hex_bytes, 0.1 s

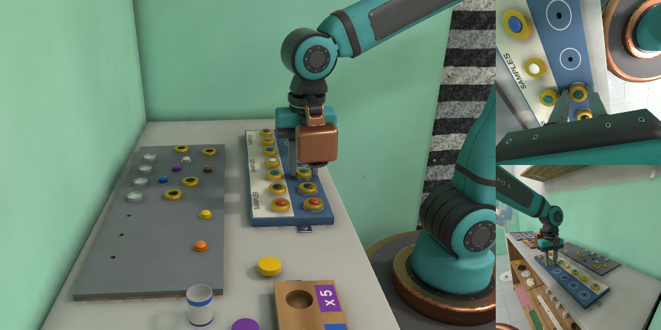R 105 380 805, 0 100 0, 100 0 3, 32. Camera 414, -1 42 91, 100 2 0

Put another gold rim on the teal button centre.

8008017FC8008008009D6
